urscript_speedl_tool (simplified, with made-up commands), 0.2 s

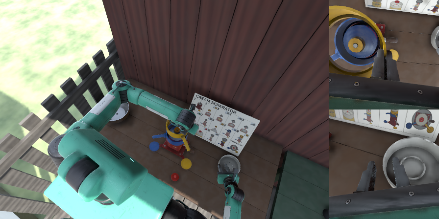R 333 1145 301, -1 58 81, 100 1 0, 30. L 109 923 439, 13 97 20, 83 0 -56, 2. Base. Camera 1227, -2 85 53, 100 2 0

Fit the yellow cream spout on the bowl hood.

right: speedl(in_tool([-0.034, -0.010, 0.073, -0.03, 0.01, 0.00]), a=5)
right: rq_move(198)
left: speedl(in_tool([-0.011, -0.004, 0.094, 0.03, -0.01, -0.21]), a=5)
left: rq_move(255)
set_base([0.000, 0.000, 0.00])
